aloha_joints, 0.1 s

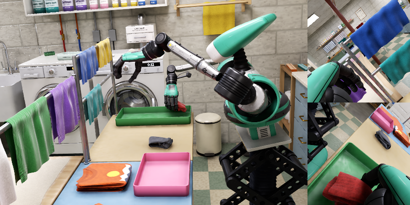R joints 63 100 -59 108 131 -77 -84, 366 -382 50, -1 0 -100, 5 100 0, 12, tips 15 32 125, 21 60 125, 4 58 125, -13 54 122, -28 55 109. L joints 149 59 -104 108 84 -60 42, 556 175 371, 41 -10 -91, -88 22 -42, 32, tips 15 -23 124, 21 -70 125, 4 -71 126, -12 -71 122, -27 -74 109. Torso joints 201. Base. Camera 369 1550 675, 6 -96 -29, -100 -4 -8
[2.599, 1.032, -1.807, 1.891, 1.471, -1.045, 0.734, 0.34, 0.015, -0.023, 0.124, 0.021, -0.070, 0.125, 0.004, -0.071, 0.126, -0.012, -0.071, 0.122, -0.027, -0.074, 0.109, 1.103, 1.741, -1.026, 1.884, 2.290, -1.347, -1.466, 0.13, 0.015, 0.032, 0.125, 0.021, 0.060, 0.125, 0.004, 0.058, 0.125, -0.013, 0.054, 0.122, -0.028, 0.055, 0.109, 0.201, 0.000, 0.000, 0.000]

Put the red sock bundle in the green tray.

[2.599, 1.032, -1.807, 1.891, 1.471, -1.044, 0.734, 0.34, 0.015, -0.023, 0.124, 0.021, -0.070, 0.126, 0.004, -0.070, 0.125, -0.012, -0.071, 0.122, -0.027, -0.074, 0.109, 1.091, 1.739, -1.035, 1.894, 2.266, -1.328, -1.464, 0.11, 0.015, 0.033, 0.124, 0.021, 0.059, 0.125, 0.004, 0.058, 0.125, -0.013, 0.054, 0.122, -0.027, 0.056, 0.109, 0.201, 0.000, 0.000, 0.000]
